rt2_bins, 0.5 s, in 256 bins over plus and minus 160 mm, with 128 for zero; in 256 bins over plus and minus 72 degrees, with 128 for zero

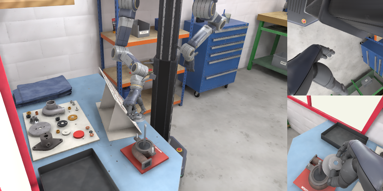R 552 1 217, 20 39 -90, 90 -43 2, 22, tips 17 21 107, 17 71 108, 6 46 62, -10 42 56, -22 42 51. L -148 185 270, -91 39 -14, -2 29 96, 96, tips 15 12 123, 21 -106 124, 4 -106 125, -13 -107 122, -28 -104 102. Base. Camera 1426 254 869, -84 -22 -50, -27 96 3

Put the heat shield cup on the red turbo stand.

0 140 154 125 129 128 128 238 129 129 128 128 128 128 128 128 128 128 129 127 128 128 128 128 128 128 128 128 128 0 128 128 128 128 128 128 128 128 128 128 128 128 128 128 128 128 128 128
